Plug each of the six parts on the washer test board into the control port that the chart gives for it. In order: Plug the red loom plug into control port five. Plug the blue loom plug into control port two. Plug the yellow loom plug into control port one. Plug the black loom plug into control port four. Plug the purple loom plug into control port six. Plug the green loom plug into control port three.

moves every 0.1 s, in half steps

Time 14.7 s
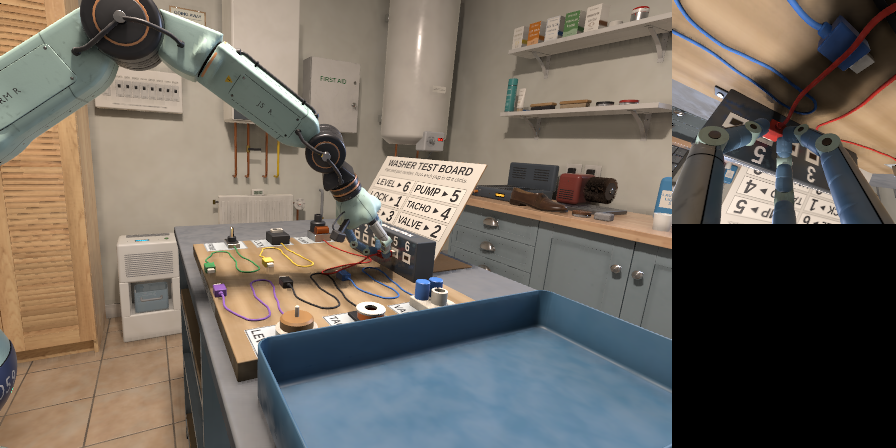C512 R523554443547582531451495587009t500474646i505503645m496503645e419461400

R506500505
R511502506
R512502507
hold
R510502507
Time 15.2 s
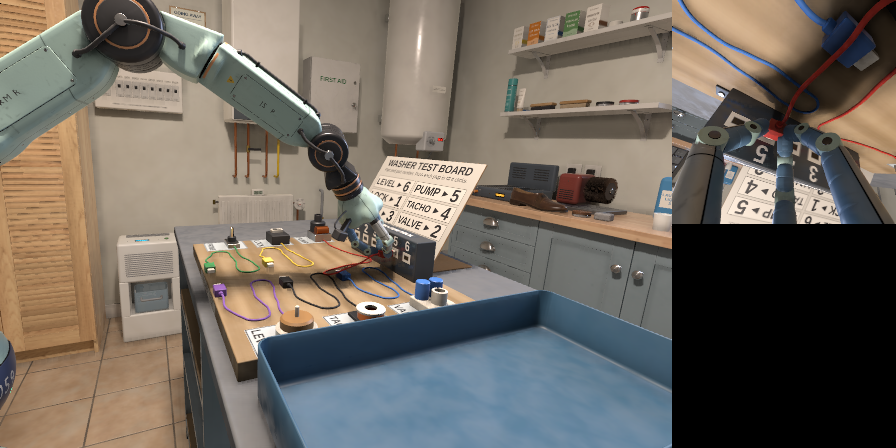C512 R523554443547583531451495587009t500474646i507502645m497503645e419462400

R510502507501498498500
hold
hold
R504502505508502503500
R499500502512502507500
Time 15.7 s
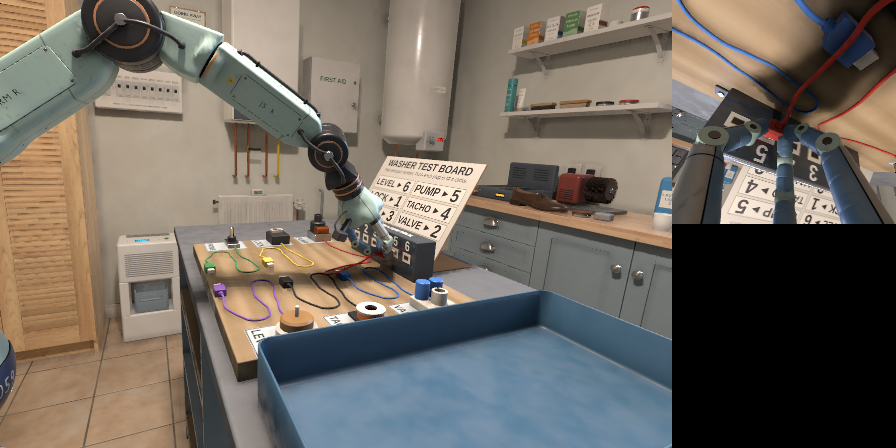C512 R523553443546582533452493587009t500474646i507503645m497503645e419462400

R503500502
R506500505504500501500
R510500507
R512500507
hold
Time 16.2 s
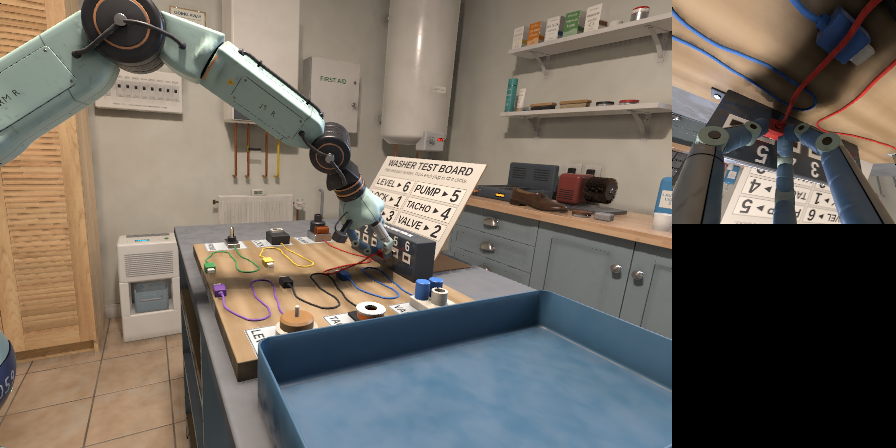C512 R523553443545582535453488587009t500474646i507502645m498503645e420462399

hold
hold
R504502505506500499500
R499502502511500498500
hold
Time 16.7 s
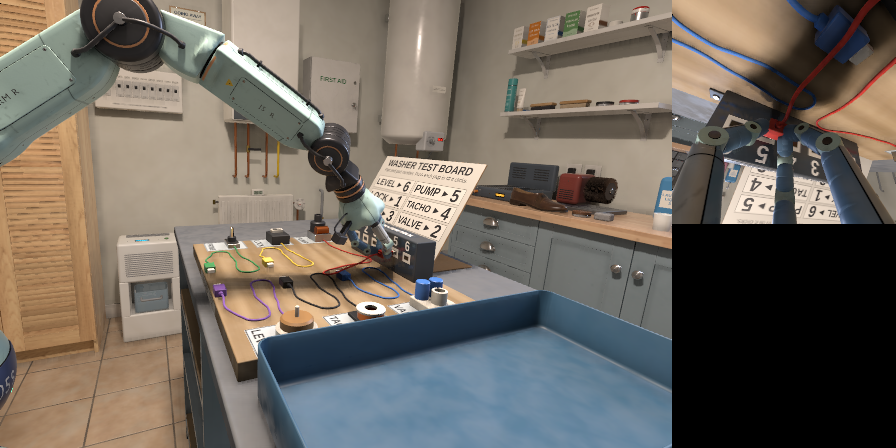C512 R523553443545581538453485587009t500474646i507502645m497503645e420462398

R506500505
R510500507
R511500508
R511500508501500498500
hold
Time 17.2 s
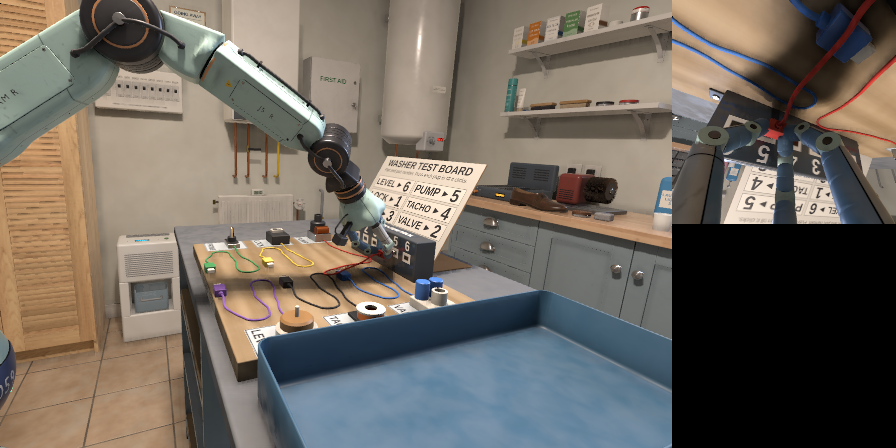C512 R523553443545580539453484587009t500474646i507502645m498503645e420462398

hold
R502502507495500494500
R496502505490502490500
R501502506493502492500
R506500505
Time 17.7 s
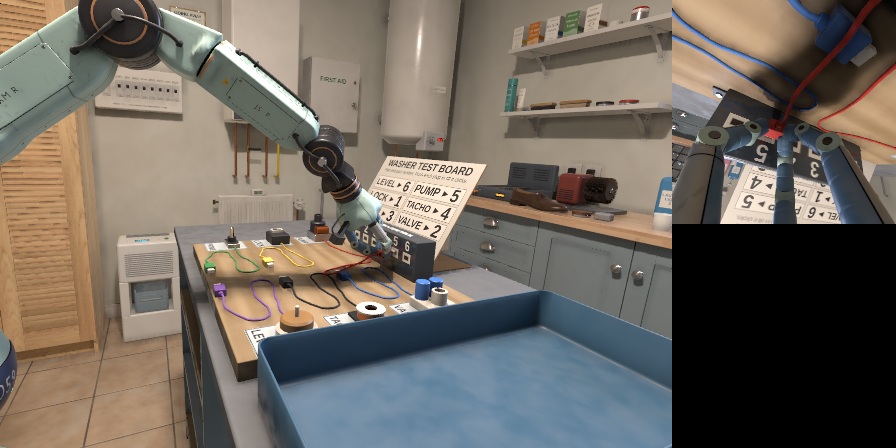C512 R523553443549580535454490588009t500474646i507502645m498503645e419461399

R510500507
R511502508
R511500508
hold
hold
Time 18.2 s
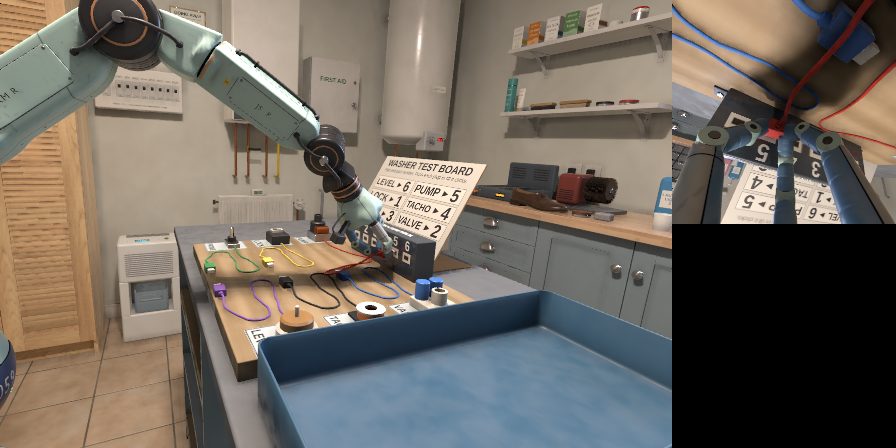C512 R523553443549580534454490588009t500474646i508502646m499503644e419461399

R504502505
R496502502
R491500498506502502500
R491498496509504504500
R494498495
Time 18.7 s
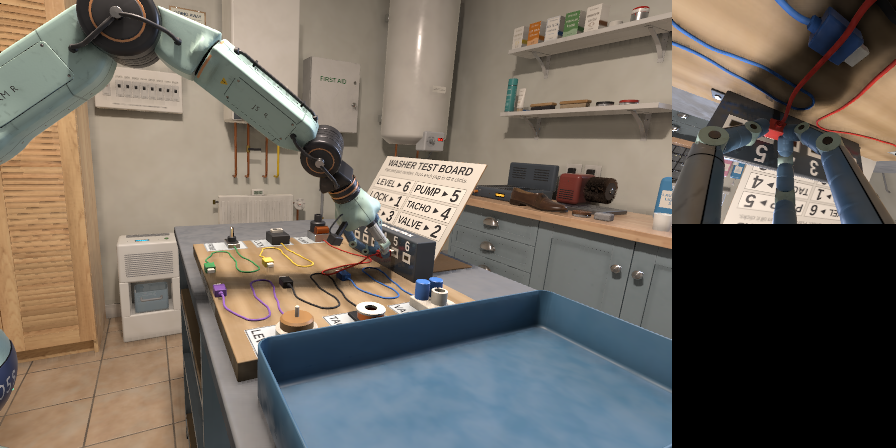C512 R522553443548580537455487588009t500474646i507502646m498503645e418460399

hold
hold
hold
R503500500500502503500
R507500500501502506500
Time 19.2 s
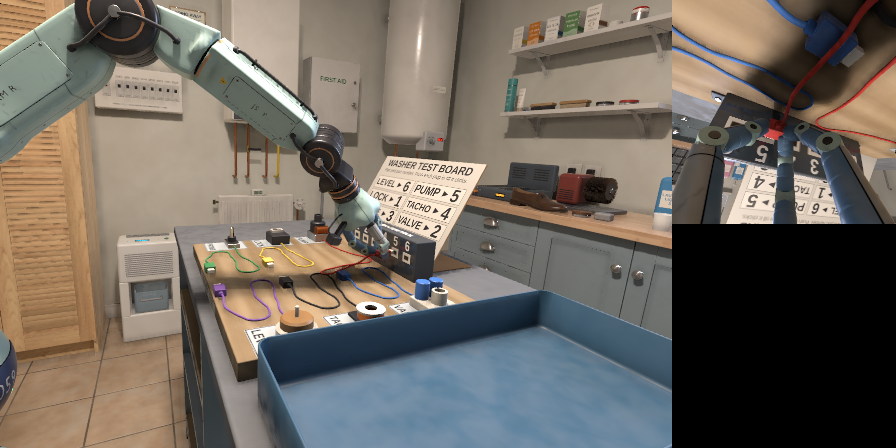C512 R522553443547580537457485589009t500474646i507502646m498503645e418460398

R509500502
R508502503499500502500
R506500505
R508500503
R511500506
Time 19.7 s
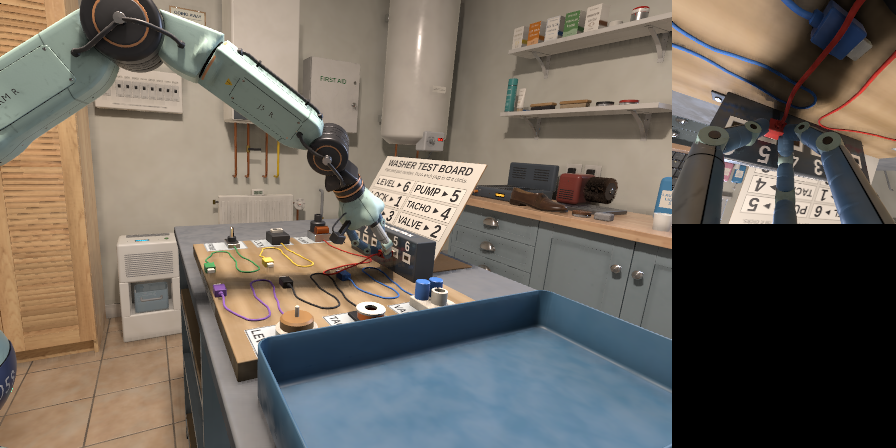C512 R524553443546581536457485589009t500474646i508502646m499503645e420462399

R512500507
hold
hold
R502502504
R497502500501500498500
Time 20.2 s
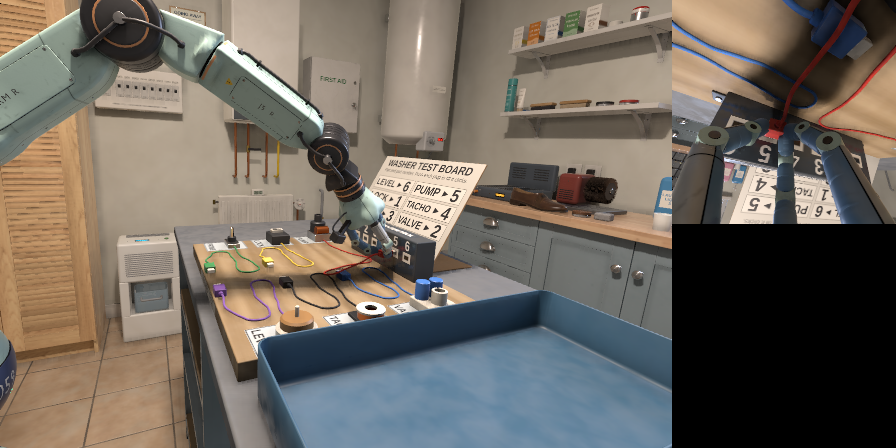C512 R523553443546581536457485589009t500474646i508502646m499503644e420462399

R494502498503500502500
R491498496502502507500
hold
hold
hold
R502500501
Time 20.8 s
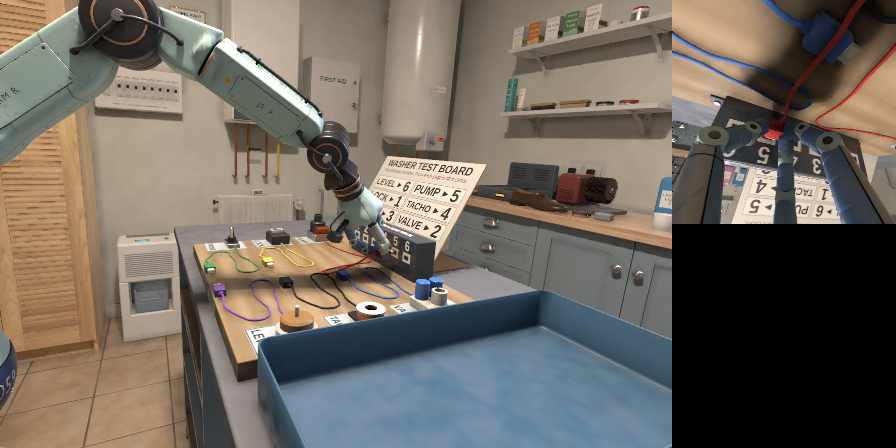C512 R522553442544582537459482589009t500474646i508502646m499503645e419461398

R505500504502502501500
R506500505
R506500505501502498500
R506498505
R508498503
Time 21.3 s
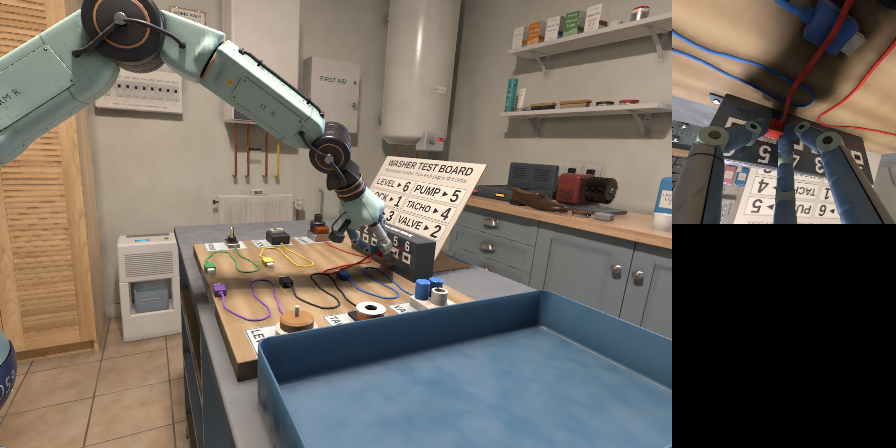C512 R523553443545582537460482590009t500474646i508502646m499503644e420462399

R511500506
R512500507
hold
hold
R503500502m528481469
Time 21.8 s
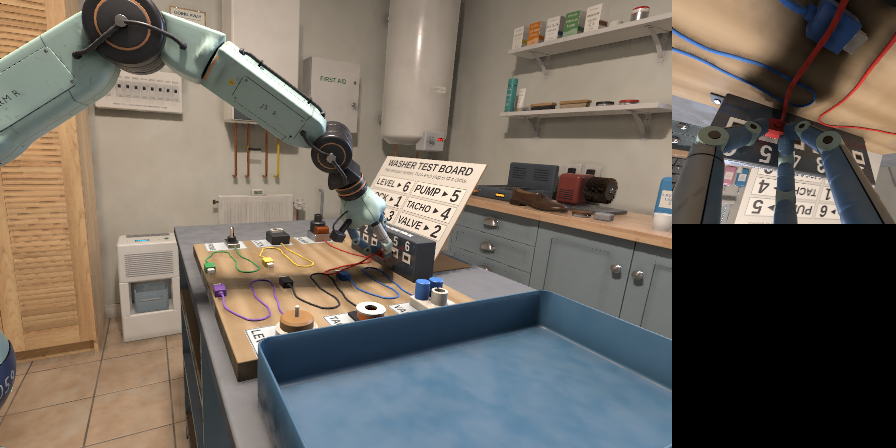C512 R524553443544582536460482590010t500474646i509502646m500503644e420463399

R496500499
R492502497
R489502494503502500500
hold
R497500498
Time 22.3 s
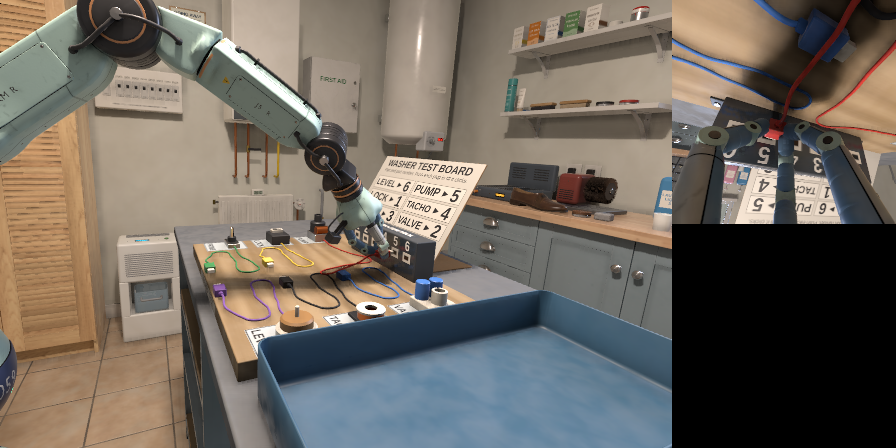C512 R522553442545581537461481590010t500474646i508502646m499504644e419461398

hold
hold
R503500502
R506502505498500499500
R506502505
R508502503
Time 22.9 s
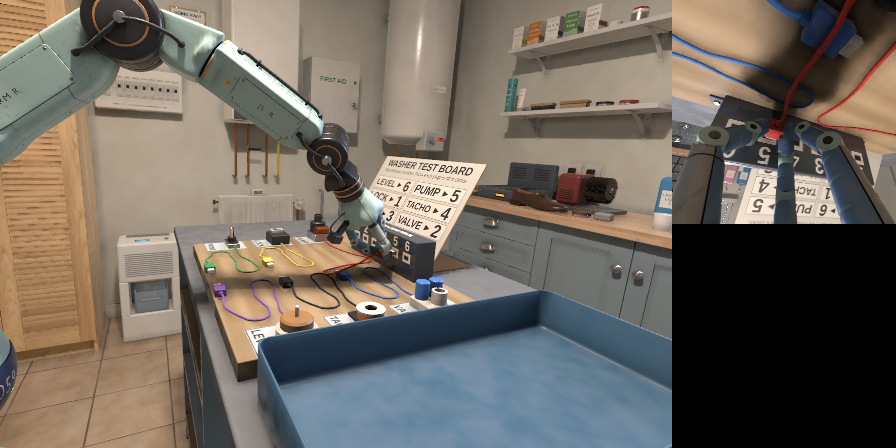C512 R523553443546581537461482590010t500474646i508502646m499504644e419461399

R508500503
R508500503
R511500506
R512500507
R512500507
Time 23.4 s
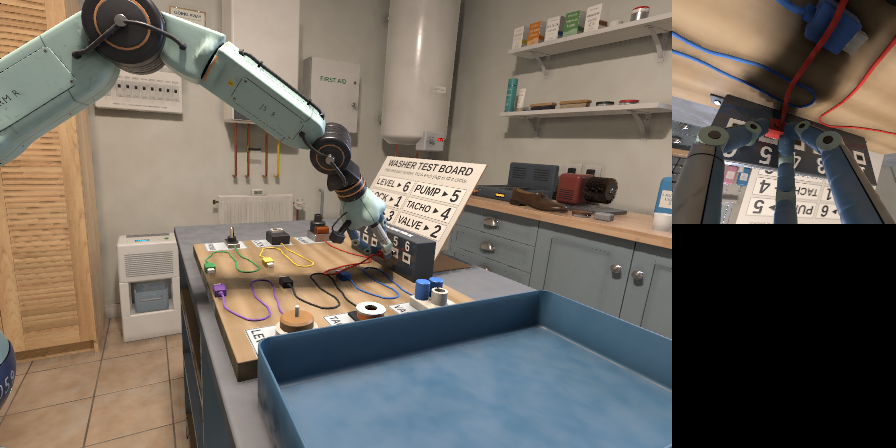C512 R524553443545582536461481590010t500474646i509502646m500504644e420463399

hold
hold
R505502504
R497502500
R494500501498506499500
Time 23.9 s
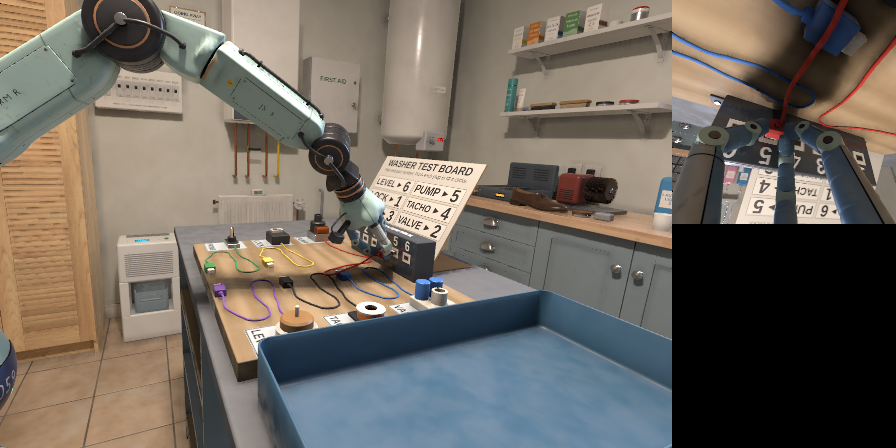C512 R524553443546581536462482590010t500474646i509502646m500504644e420462399

R493498500497514500500
R494496498497516500500
R494498498497514500500
hold
R500500500498502499500
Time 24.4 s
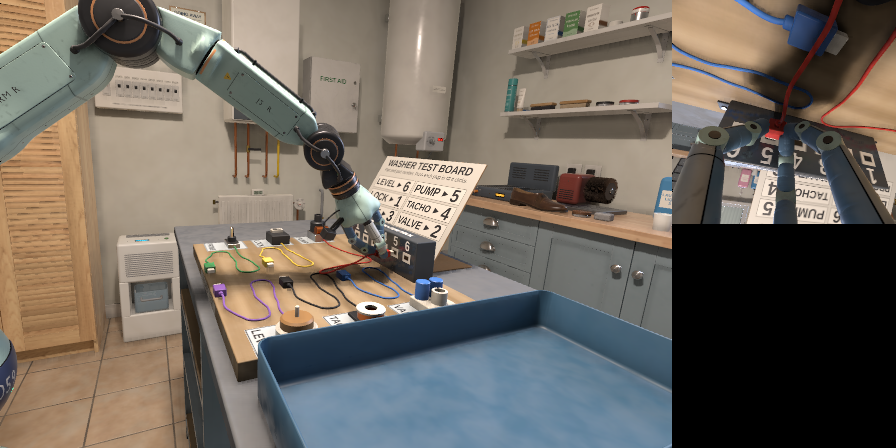C512 R522553443549582529471484594010t500474646i509502646m500504644e418460400

hold
hold
R503500500
R506502502500502500500
R508502503
R506500505
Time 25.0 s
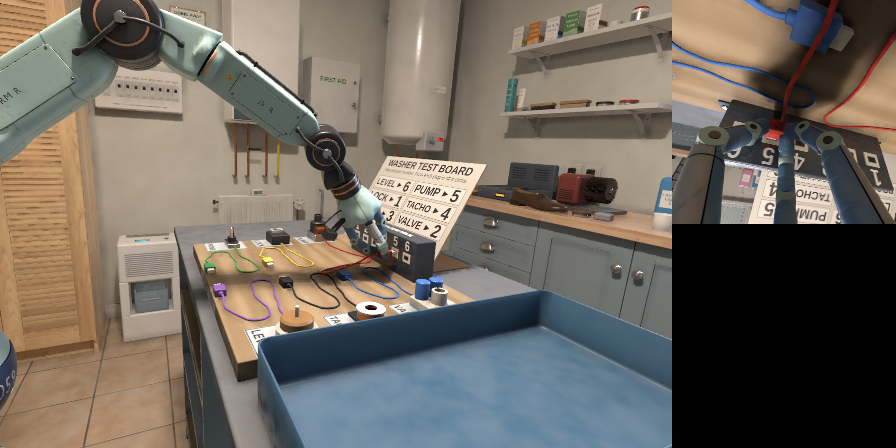C512 R524553443550582528472484595010t500474646i509502646m500504644e418461401

R505500504
R508500503
R509500504i463482466
R511500506
hold
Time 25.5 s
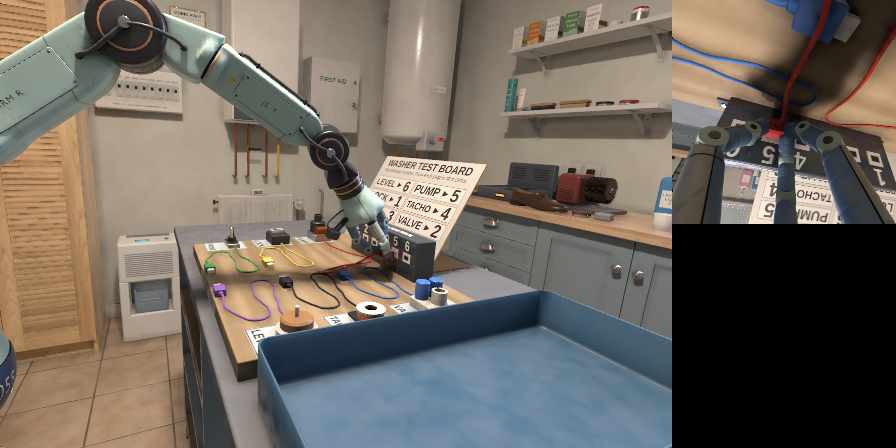C512 R525553444549582528472484595010t500474646i509502646m500504644e419462401

R506500502
hold
hold
R512502504
R517502508
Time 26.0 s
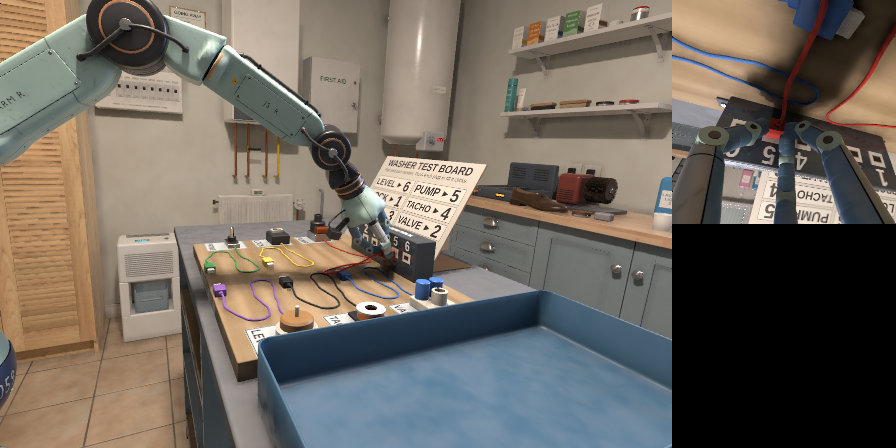C512 R525553444549582528473484595010t500474645i510502646m501504643e420463401

R518502509
R518504509
R514504505
hold
R508502503
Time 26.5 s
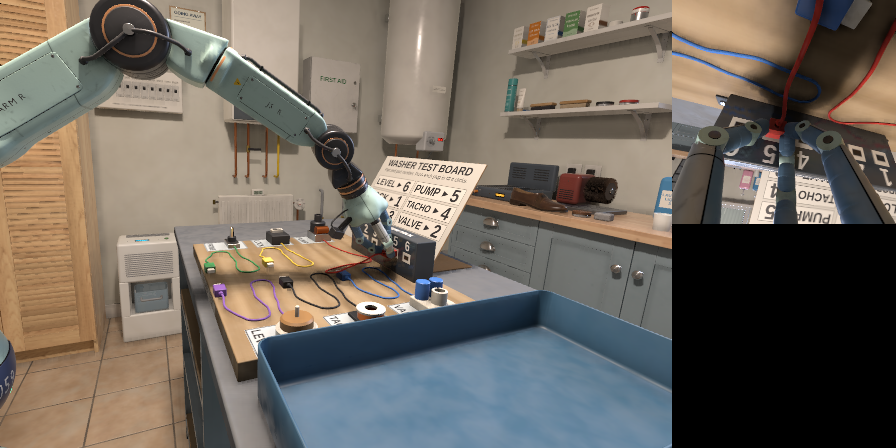C512 R526553445549583528473484595010t500474645i510502646m501504643e421464402

R503502500
hold
Rm527480470
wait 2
R502502501
R500502500
hold
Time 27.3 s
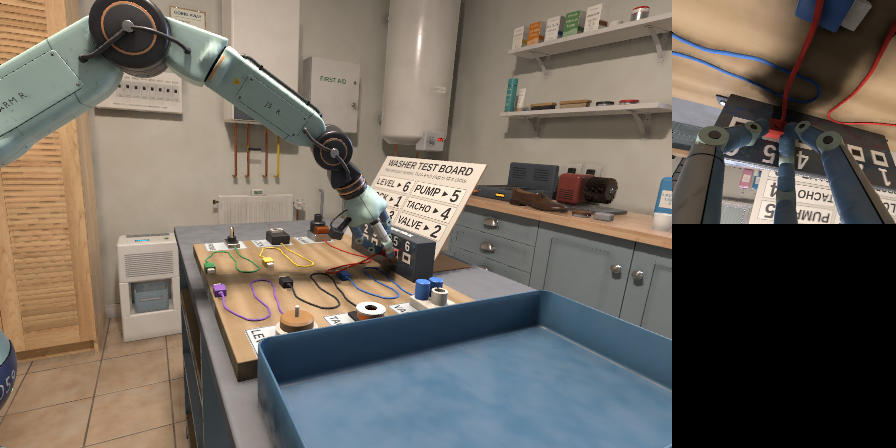C512 R526553444550582528472484595010t500474645i509502646m500504643e420463401

hold
Rt500492500i496501498m494499501
Rt500486499i501504500m490502503
Rt500482499
Rt500491500m492502503
Rt500504500m487502504
